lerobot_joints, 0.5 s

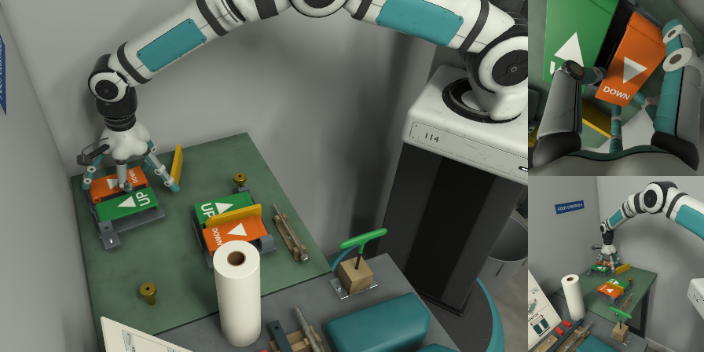R joints 57 62 60 -1 55 91, 444 -593 42, 2 -4 -100, -84 -54 1, 55, tips 0 -35 146, 93 -30 143, 22 29 146, -20 29 146, -98 -32 142. Torso joints 678. Base. Camera 918 59 754, -61 -40 -69, -54 84 0
{"j1.pos": 56.9, "j2.pos": 62.3, "j3.pos": 59.7, "j4.pos": -0.6, "j5.pos": 55.5, "j6.pos": 91.0, "grip.pos": 35, "thumb_x.pos": 0.0, "thumb_y.pos": -34.7, "thumb_z.pos": 146.0, "index_x.pos": 92.6, "index_y.pos": -30.4, "index_z.pos": 143.2, "middle_x.pos": 22.0, "middle_y.pos": 29.4, "middle_z.pos": 146.4, "ring_x.pos": -20.2, "ring_y.pos": 29.2, "ring_z.pos": 146.1, "little_x.pos": -97.7, "little_y.pos": -31.6, "little_z.pos": 141.5, "t1.pos": 678.4, "forward.pos": 0.0, "left.pos": 0.0, "turn_left.pos": 0.0}

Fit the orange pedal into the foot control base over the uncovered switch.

{"j1.pos": 57.0, "j2.pos": 62.4, "j3.pos": 59.5, "j4.pos": -0.6, "j5.pos": 55.5, "j6.pos": 90.9, "grip.pos": 36, "thumb_x.pos": 0.0, "thumb_y.pos": -35.6, "thumb_z.pos": 145.9, "index_x.pos": 92.1, "index_y.pos": -30.7, "index_z.pos": 142.8, "middle_x.pos": 21.7, "middle_y.pos": 29.4, "middle_z.pos": 146.8, "ring_x.pos": -21.1, "ring_y.pos": 29.4, "ring_z.pos": 146.1, "little_x.pos": -98.7, "little_y.pos": -31.6, "little_z.pos": 141.5, "t1.pos": 678.4, "forward.pos": 0.0, "left.pos": 0.0, "turn_left.pos": 0.0}
